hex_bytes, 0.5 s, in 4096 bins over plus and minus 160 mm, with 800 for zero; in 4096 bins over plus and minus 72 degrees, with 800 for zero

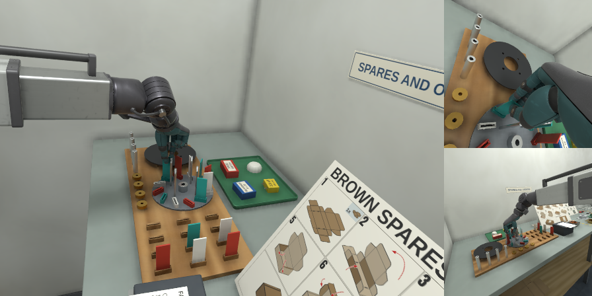R -117 393 726, 0 100 -2, 17 2 99, 0, tips 14 41 121, 23 54 121, 6 54 122, -8 29 64, -17 31 57. Base. Camera 1335, 4 43 90, 100 -9 0

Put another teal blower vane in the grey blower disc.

8067FF86D800800800FEB800800800800800800800800800800800800800800800800800800
